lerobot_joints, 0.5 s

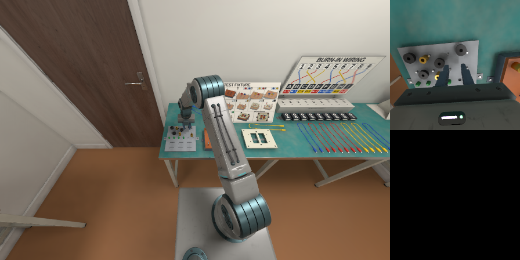R joints -18 53 2 87 -3 40 23, 606 199 853, 0 0 -100, -1 -100 0, 28. Torso joints 566. Base. Camera 0 149 1572, 63 -1 -78, -1 -100 0
{"j1.pos": -18.4, "j2.pos": 52.5, "j3.pos": 2.4, "j4.pos": 87.0, "j5.pos": -2.7, "j6.pos": 40.5, "j7.pos": 22.6, "grip.pos": 25, "t1.pos": 566.0, "forward.pos": 0.0, "left.pos": 0.0, "turn_left.pos": 0.0}

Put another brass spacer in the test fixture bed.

{"j1.pos": -17.8, "j2.pos": 50.0, "j3.pos": 2.4, "j4.pos": 90.7, "j5.pos": -2.7, "j6.pos": 39.2, "j7.pos": 22.2, "grip.pos": 28, "t1.pos": 566.0, "forward.pos": 0.0, "left.pos": 0.0, "turn_left.pos": 0.0}
